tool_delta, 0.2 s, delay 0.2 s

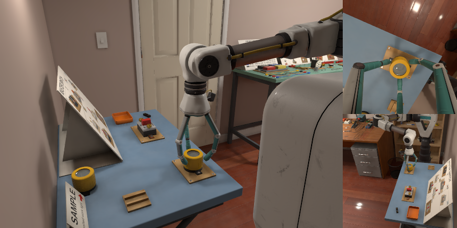R 63 380 602, 0 100 0, 29 0 -96, 62, tips 0 -38 200, 33 19 199, -32 18 200. Base. Camera 427, 0 37 93, 100 1 0

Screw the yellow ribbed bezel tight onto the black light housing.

R500500500500500487477t500512498i488493498m514493497 B500500500
